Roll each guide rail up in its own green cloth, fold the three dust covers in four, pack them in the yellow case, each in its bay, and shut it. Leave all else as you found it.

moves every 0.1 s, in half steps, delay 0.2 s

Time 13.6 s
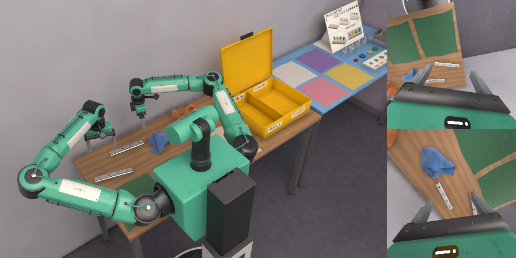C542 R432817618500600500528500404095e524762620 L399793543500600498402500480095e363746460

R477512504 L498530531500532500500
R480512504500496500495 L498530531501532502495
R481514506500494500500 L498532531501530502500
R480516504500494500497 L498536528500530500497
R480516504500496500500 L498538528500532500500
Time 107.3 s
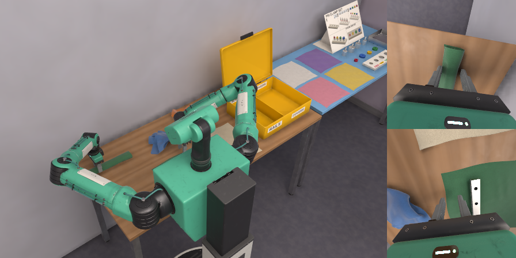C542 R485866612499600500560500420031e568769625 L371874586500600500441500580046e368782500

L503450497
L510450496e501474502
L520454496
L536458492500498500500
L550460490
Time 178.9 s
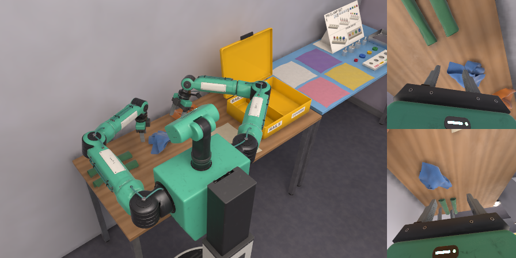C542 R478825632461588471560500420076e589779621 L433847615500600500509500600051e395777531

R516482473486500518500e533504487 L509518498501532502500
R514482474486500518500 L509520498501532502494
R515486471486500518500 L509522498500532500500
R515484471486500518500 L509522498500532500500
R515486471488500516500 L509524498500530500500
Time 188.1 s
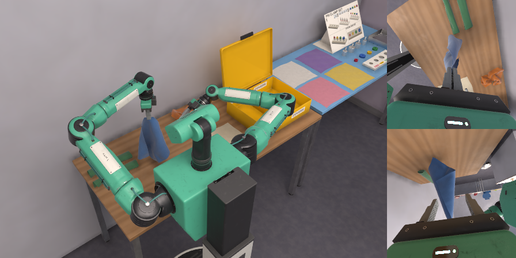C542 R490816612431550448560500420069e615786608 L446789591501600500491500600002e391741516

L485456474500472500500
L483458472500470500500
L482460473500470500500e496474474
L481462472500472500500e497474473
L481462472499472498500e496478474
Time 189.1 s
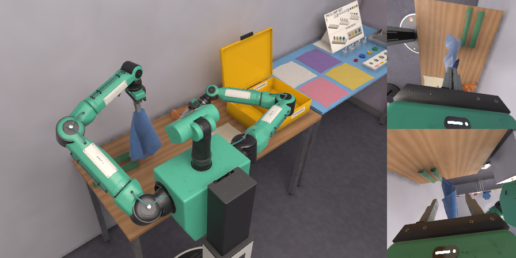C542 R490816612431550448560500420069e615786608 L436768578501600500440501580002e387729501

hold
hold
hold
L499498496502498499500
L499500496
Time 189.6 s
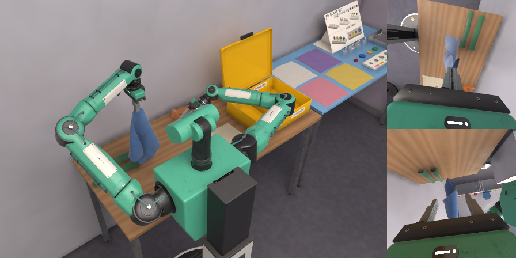C542 R490816612431550448560500420069e615786608 L436768578500600499441501580002e387729501

hold
hold
L499498496
hold
hold
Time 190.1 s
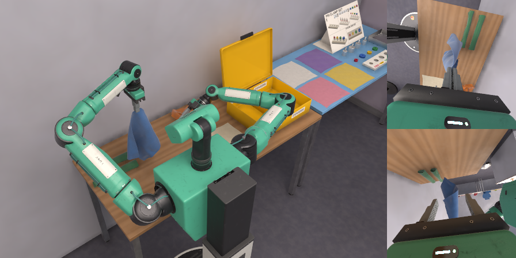C542 R490816612431550448560500420069e615786608 L436768578501600500440501580002e387730501

hold
hold
hold
hold
hold
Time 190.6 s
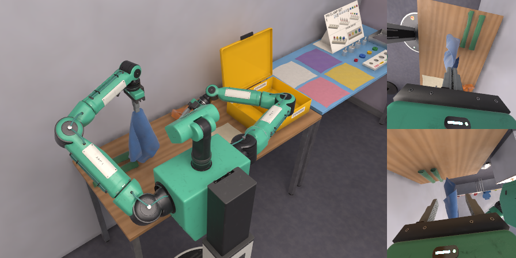C542 R490816612431550448560500420069e615786608 L436768578501600500440501580002e386730501

hold
hold
hold
hold
hold
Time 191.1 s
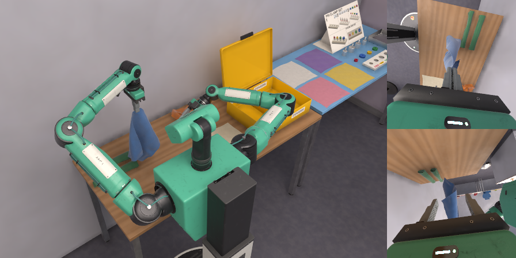C542 R490816612431550448560500420069e615786608 L436768578501600500440501580002e387730501

hold
hold
hold
hold
hold
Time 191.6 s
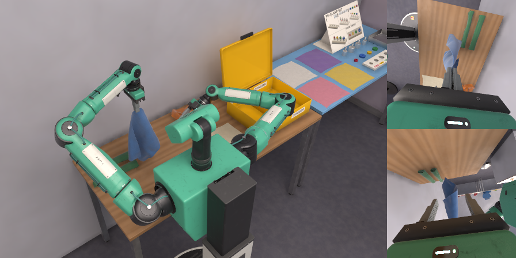C542 R490816612431550448560500420069e615786608 L436768578501600500440501580002e386730501

hold
hold
hold
hold
hold
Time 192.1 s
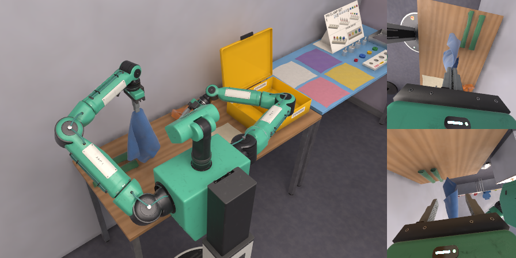C542 R490816612431550448560500420069e615786608 L436768578501600500440501580002e386730501

hold
hold
hold
hold
hold
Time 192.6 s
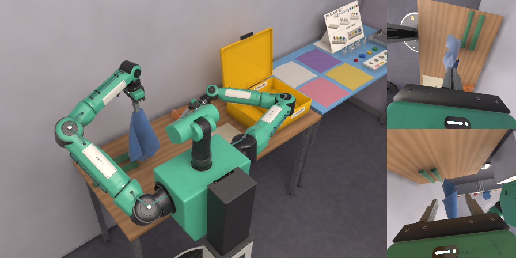C542 R490816612431550448560500420069e615786608 L436768578501600500440501580002e386730501

hold
hold
hold
hold
hold
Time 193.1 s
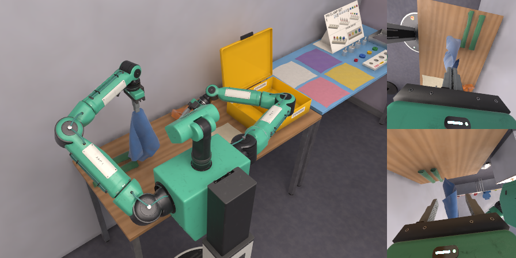C542 R490816612431550448560500420069e615786608 L436768578501600500440501580002e387730501

hold
hold
hold
hold
hold
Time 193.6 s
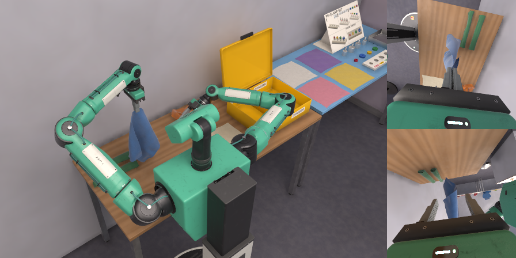C542 R490816612431550448560500420069e615786608 L436768578501600500440501580002e387730501

hold
hold
hold
hold
hold
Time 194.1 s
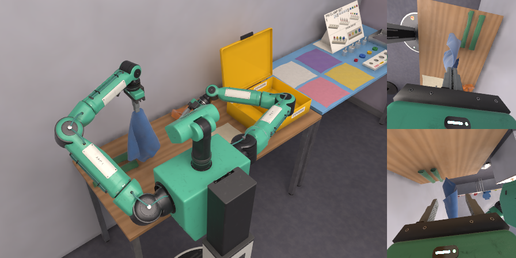C542 R490816612431550448560500420069e615786608 L436768578501600500440501580002e387730501

hold
hold
hold
hold
hold
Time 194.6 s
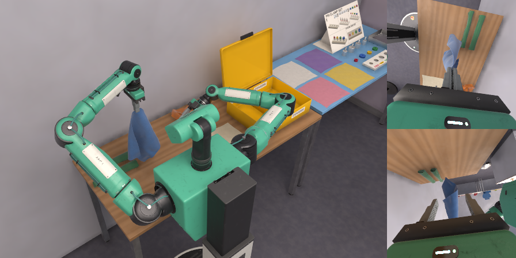C542 R490816612431550448560500420069e615786608 L436768578501600500440501580002e386730501

hold
hold
hold
hold
hold
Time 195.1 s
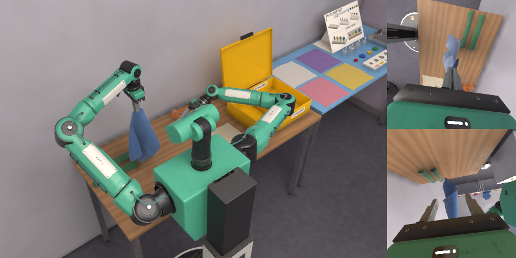C542 R490816612431550448560500420069e615786608 L436768578501600500440501580002e386730501

hold
hold
R495498494 L499498496501512502500
R491498489498500501500 L496498495501524502500
R487498488497500503500 L496498495500528500500
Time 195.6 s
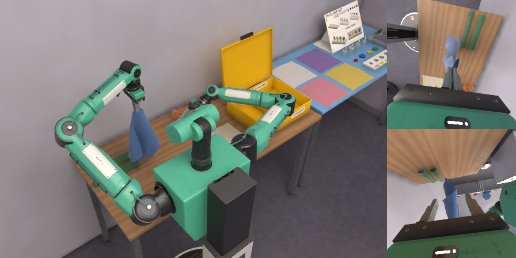C542 R490816612431550448560500420069e615786608 L436768578500600500443500582002e386730501

R487498488498500504497 L496498495500530500500
R487498488498500504497 L496496495500530500500e498506504
R489498488497500503500 L496496493500528500500
R489498488497500503500 L495496494501528502500
R488498486498500504500 L496498495501528502500
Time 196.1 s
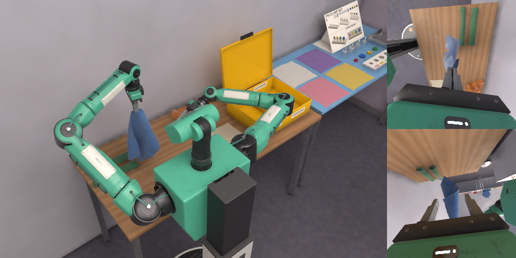C542 R486816609429546447560500420066e613787609 L435768577500600499468501595002e385732501

R487498488498500504500 L496498495500528500500
R487498488498500504500 L496498495500528500500
R485498486497500503500 L495498497500530500500
R487498485497500503497 L496498495500530500500e498506504
R488498486498500504500 L496498495501528502500
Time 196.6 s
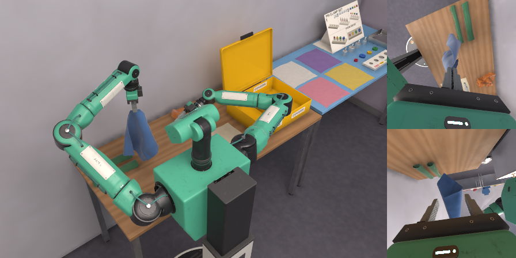C542 R483816607428543446560500420066e611788610 L434768577500600500492500600002e384735502

R488498486498500504500 L496496495501528502500
R487498488497500503500 L496498495500528500500
R485498489497500503500e487498509 L493498495500528500500e500498497
R487498488498500504500 L493498495500528500500e502494496
R487496485498500504497 L496496495500528500500e498504501
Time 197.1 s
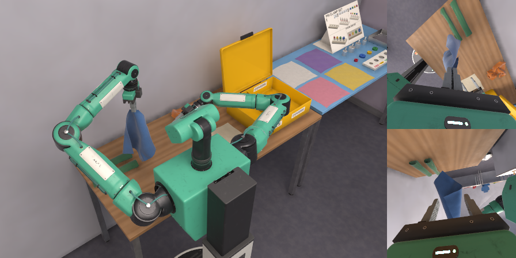C542 R479816604426539445560499420063e609788611 L433767577500600500523500597002e383736502

R487498485497500503500 L496498495500530500500
R485500486497500503500 L495498497501528502500e500500500
R485498486 L495498497501528502500
R485496486498500504500 L496498495500528500500e499502498
R485498486498500504500 L496500495500528500500
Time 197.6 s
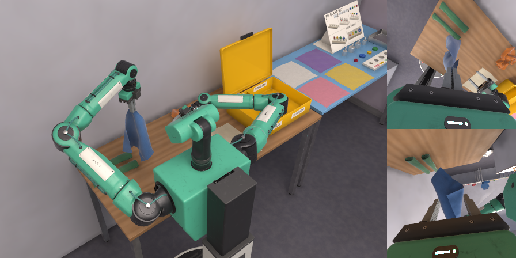C542 R475816601425536444560499420060e607789613 L431767577499600500546500589002e383736502

R485500486498500504500 L495498497500528500500e500498497
R485498486498500504497 L495498497500528500500
R485498486497500503500 L496496495502526499500
R484498485497500503500 L495498497500526500500e496506501
R484498485 L493500495500526500500e500494497
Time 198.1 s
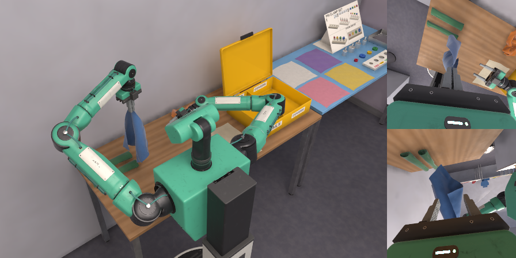C542 R471816598424532443560500420057e604791614 L430767577500600500570500571002e382737501

R484498485498500504500 L495498497501528502500e500496497
R485498483 L495498497501528502500
R484498485497500503497e488520505 L495498497500528500500
R482498486497500503500e486524505 L495498497500526500500e502498499
R484498485498500504500e483522505 L493498498500526500500
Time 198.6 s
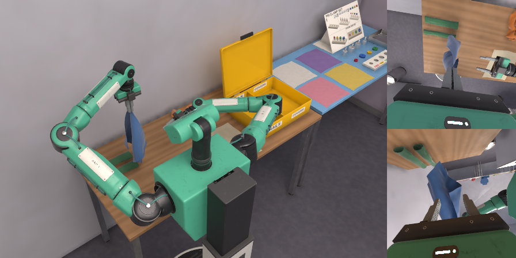C542 R467816594424529442560500420057e601794616 L429767577499600500585501553002e381737501

R485496483498500504500e487520503 L495498497500526500500
R484498485497500503500e483520505 L495500497500526500500
R481498485497500503500e481518506 L493498498500528500500
R481498485498500504500e483522505 L493498498500528500500
R483498483498500504497e484524503 L493498498500526500500e500496497
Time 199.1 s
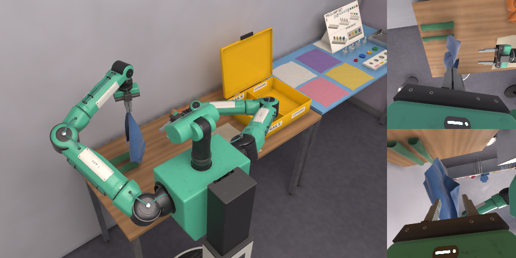C542 R462816591423525441560499420054e597799617 L427767577500600500596501530002e381737501

R483498483497500503500e484522503 L495498497500526500500
R483498483498500504500e481520503 L495496497503526500500
R483498483498500504500e481518503 L493498498503528500500
R483498483497500503500 L493500498500528500500
R483498483497500503500 L493500498500526500500
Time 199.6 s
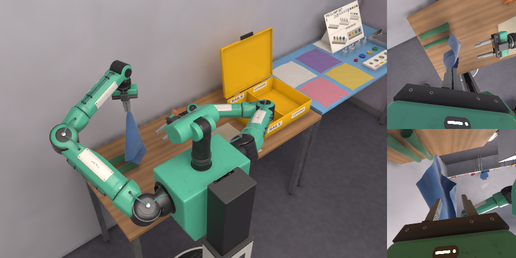C542 R457816587422520441560500420051e593804617 L425767577500600500600500504002e380738500

R484498485 L493498498500524500500
R491498489500500503500e487516501 L496498498500516500500
Re493516498 L500498497
hold
R500498497
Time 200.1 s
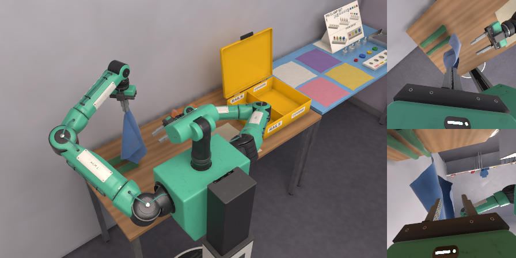C542 R454816584422518440561500420051e590808618 L424767578500600500599500484002e380740501

hold
hold
hold
hold
hold
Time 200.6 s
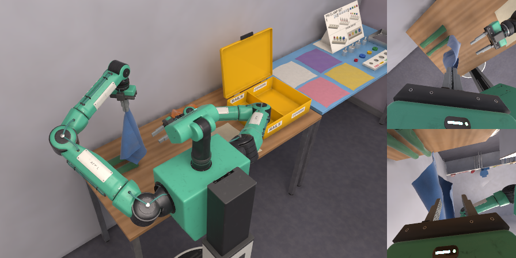C542 R454816584422518440561500420051e590808618 L424767578500600500599500484002e380740501

hold
L499498496
hold
hold
hold
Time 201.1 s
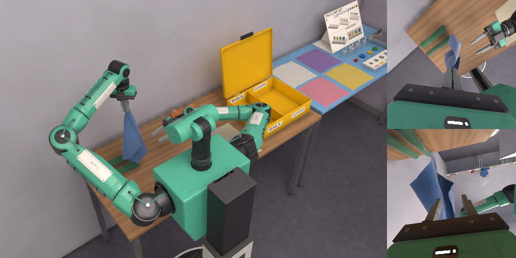C542 R454816584422517440561500420051e590808618 L424767578500600500599500484002e380740501

hold
hold
hold
hold
hold
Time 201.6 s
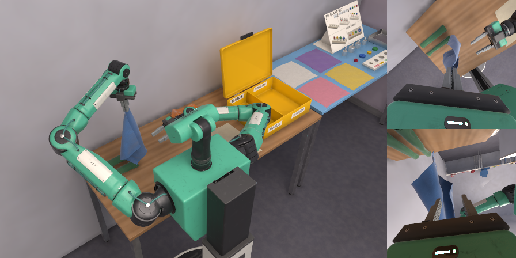C542 R454816584422517440561500420051e590808618 L424767578500600500599500484002e380740501

hold
hold
hold
hold
hold
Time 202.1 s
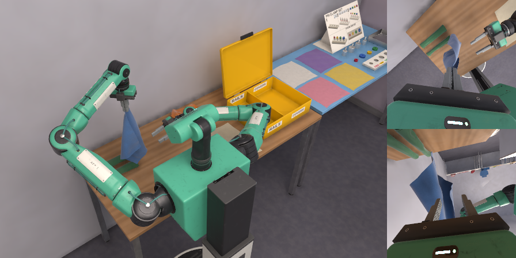C542 R454816584422517440561500420051e590808618 L424767578500600500599500484002e380740501

hold
hold
hold
hold
hold
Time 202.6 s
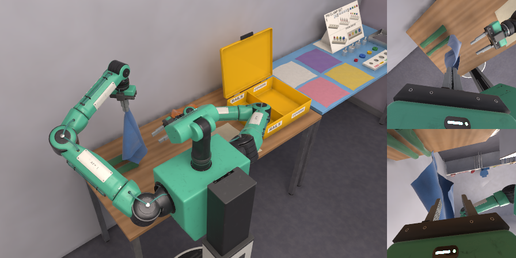C542 R454816584422517440561500420051e590808618 L424767578500600500599500484002e380740501

hold
hold
hold
hold
hold
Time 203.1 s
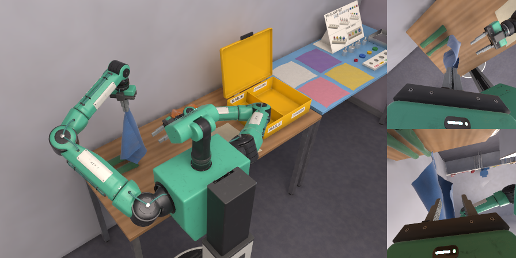C542 R454816584422517440561500420051e590808618 L424767578500600500599500484002e380740501

hold
hold
hold
hold
hold
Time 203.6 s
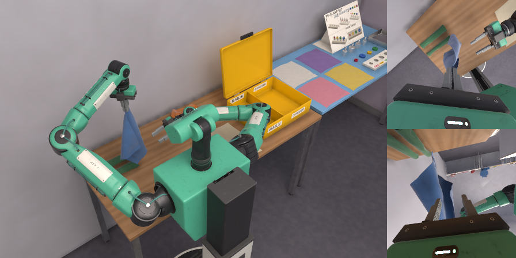C542 R454816584422517440561500420051e590808618 L424767578500600500599500484002e380740501

hold
hold
hold
hold
hold
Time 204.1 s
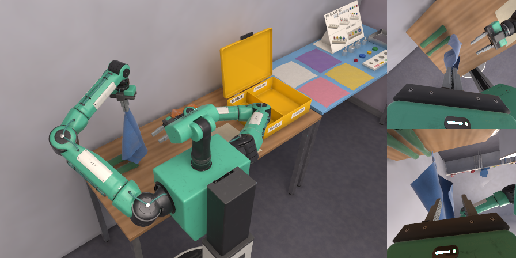C542 R454816584422517440561500420051e590808618 L424767578500600500599500484002e380740501

hold
hold
hold
hold
hold
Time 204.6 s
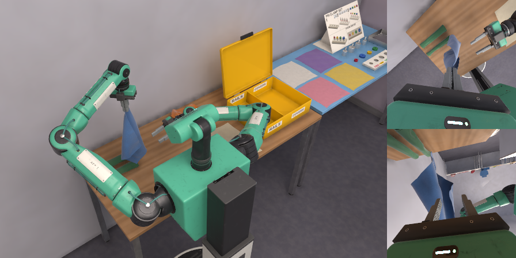C542 R454816584422517440561500420051e590808618 L424767578500600500599500484002e380740501

hold
hold
hold
hold
hold
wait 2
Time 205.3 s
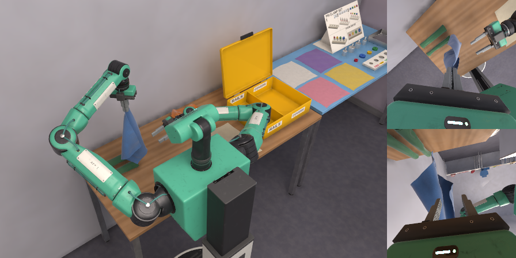C542 R454816584422517440561500420051e590808618 L424767578500600500599500484002e380740501

hold
hold
hold
hold
R486496491500502500495
R473494481500502500491
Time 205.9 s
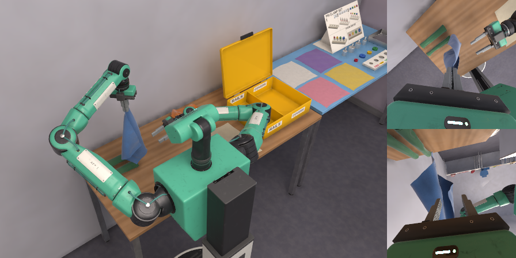C542 R454816584422517440561500420051e590808618 L424767578500600500599500484002e380740501

R467494478
R467496478500500500496
R467498478
R466498474e458492513
R464498471e455492513
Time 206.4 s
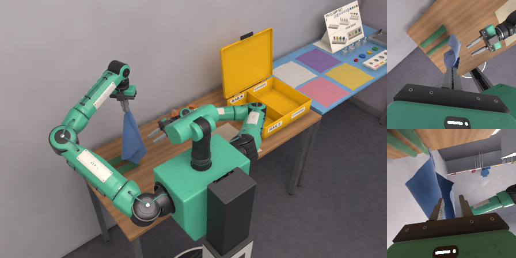C542 R446815580421517441560500420038e581809620 L424767578500600500599500484002e380740501

R460498466
R457502463
R460502466500500500497
R468500472
R479500479
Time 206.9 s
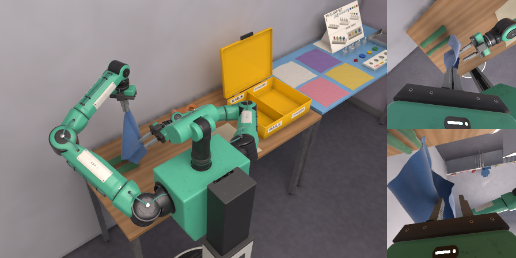C542 R435816572421517441560500420038e568808623 L424767578500600500599500484002e380740501

R489498488
hold
hold
R502498496502500499489
hold
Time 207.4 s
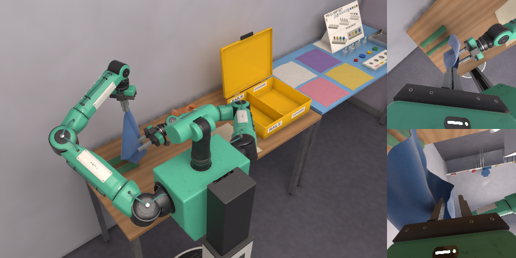C542 R431816569421517441560500420035e564808623 L424767578500600500599500484002e380740501

R500498497500500500500
hold
R500498497500500500488
hold
hold
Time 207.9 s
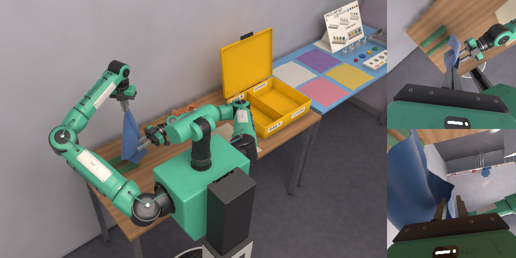C542 R431816569421518441560500420014e564807624 L424767578500600500599500484002e380740501

hold
R502498499500500500488
hold
R500500497
hold
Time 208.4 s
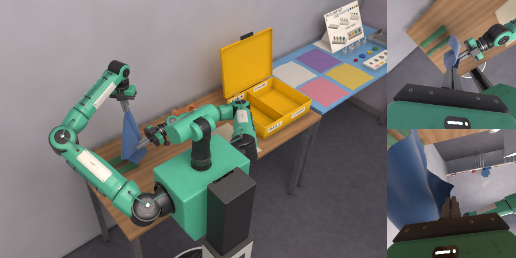C542 R431816569421518441560500420002e564807624 L424767578500600500599500484002e380740501

hold
hold
hold
hold
hold
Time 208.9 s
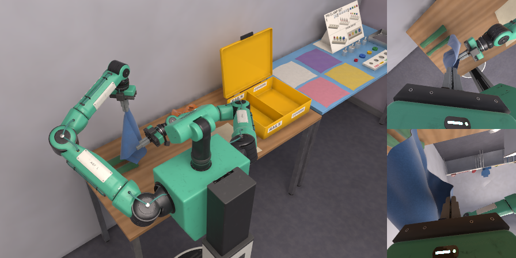C542 R431816569421518441560499420002e564807624 L424767578500600500599500484002e380740501

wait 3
R510494496506500495500 L502500490502488499500e496498493
R519490497511500488500e506436513 L503502482502474496500e491496484
R521490497511500485500e506426513 L503500476502470493500e488498481
R520490498511500485500 L504500478502470493500
R520490498512500487500 L501502480503468495500
R521490500512500487500 L501504480503468495500
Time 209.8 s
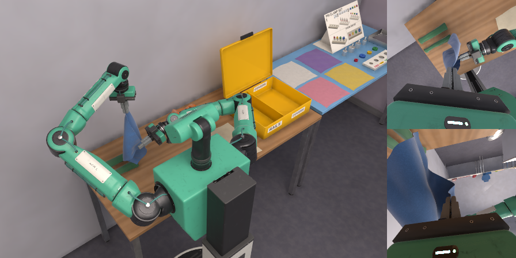C542 R435814568423530443560500420002e566792626 L425768574503600502600497505002e378739496

R523490499511500485500 L503502479500470494500
R523490499511500485500 L503502479500470494500
R523490499511498485500 L500502479502468493500e489498475
R523490499511500485500 L501504477502470493500e490498474
R523490499512500484500e503444495 L501502477499470493500e490502477
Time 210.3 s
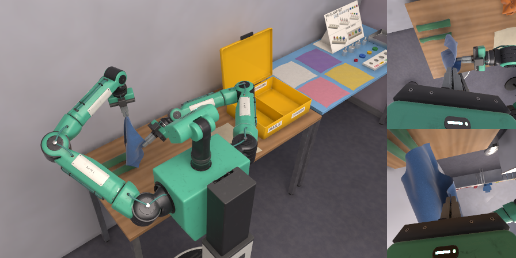C542 R441812569428544446560500420002e568776626 L425769570507600505594492532002e374739489

R524488500512500484500e502446493 L500502476499470493500e489504478
R524488500511500485500e502456493 L499504477501470492500e486504475
R524488500512500487500e501462492 L499506477501470492500
R523488501512500487500e503462492 L500506476499470493500
R523488501511500485500e501464492 L501504477500470494500
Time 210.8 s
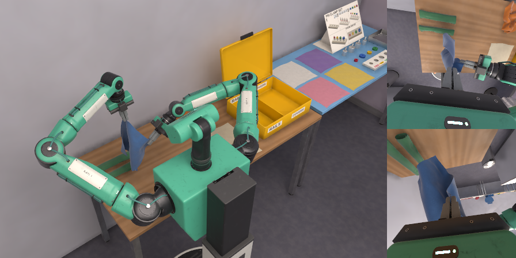C542 R447810569435559452560500420002e570762624 L425770564512599508580486558002e371739482

R524486500511500485500e501466492 L501504477499470493500
R524484500511500485500e499468490 L501506477498470491500
R523484501511500485500e499468490 L500508476498470491500
R521484503511500485500e496470490 L500510476498470491500
R521482503511500485500e496468490 L501512477498470491500
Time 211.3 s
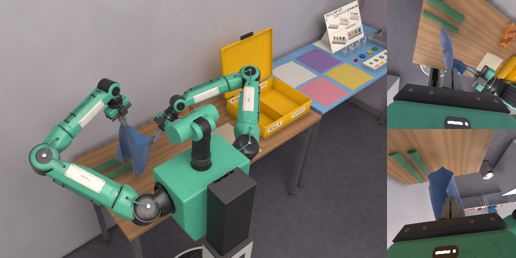C542 R454806570444572459560500420002e571752621 L425773558516598511559481579002e368740474

R523480501511500485500 L504512478498472491500
R521480500511500485500 L504510478499472493500
R518482500512500487500 L506510479498470491500
R518482500512500487500 L506510479496470490500
R518482500511500485500 L506512479496470490500
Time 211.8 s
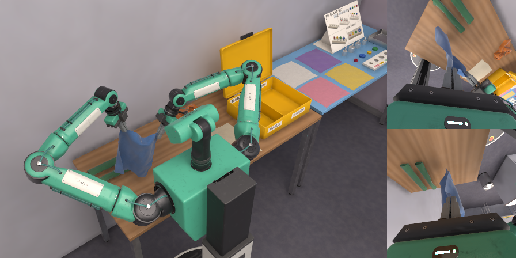C542 R459801571455583467560500420002e571743618 L425776552520597515533479592002e366741466

R517480498511500485500 L507512481496472490500e496502474
R517480498511500485500 L507512481496472490500
R519480497511500485500 L507512481496470490500
R516480497511500485500 L510512481496470490500
R516482497511500485500e483466483 L510510484496472490500
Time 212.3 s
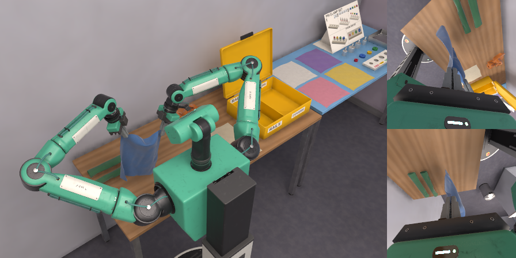C542 R464796571469592477560500420002e568735614 L427780547525595518500481598002e364743459

R516482497511500485500 L508510482496472490500
R516482497511500485500 L510510481494472490500
R514482495511500485500 L511510482494472490500
R514482495512500487500 L512510484494472490500e500500482
R514484495512500487500 L511510485495472488500e500500479
